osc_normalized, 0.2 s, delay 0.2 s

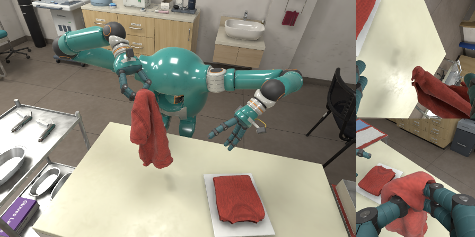R 536 4 1161, 57 57 -59, 71 -71 1, 0, tips 0 -6 141, 12 6 144, -12 8 145. L 522 283 1027, 45 -55 -71, 50 -50 71, 126, tips 0 75 145, 12 -74 147, -12 -74 147. Base. Camera 1054 224 1545, -75 -14 -64, -22 97 5

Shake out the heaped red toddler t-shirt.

[-0.010, -0.053, 0.205, 0.114, -0.114, 0.000, 1.00, 0.000, 0.000, 0.000, 0.000, 0.000, 0.000, 0.000, 0.000, 0.000, 0.000, 0.000, 0.000, 0.000, 0.000, 0.000, -1.00, 0.000, 0.000, 0.000, 0.000, 0.000, 0.000, 0.000, 0.000, 0.000, 0.000, 0.000, 0.000]
